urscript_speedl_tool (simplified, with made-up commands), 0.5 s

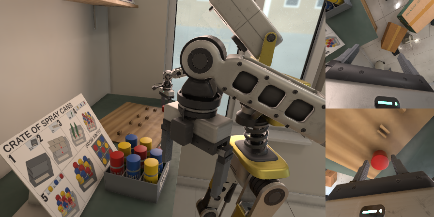R 50 527 1307, 0 100 0, -50 0 87, 63. L 64 258 327, 0 100 0, 68 0 -73, 110. Base. Camera 566, 2 38 92, 100 -6 0

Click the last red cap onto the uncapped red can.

right: speedl(in_tool([-0.001, 0.000, 0.021, 0.00, 0.00, 0.00]), a=5)
right: rq_move(184)
left: speedl(in_tool([0.000, 0.000, 0.000, 0.00, 0.00, 0.00]), a=5)
left: rq_move(0)
set_base([0.000, 0.000, 0.000])
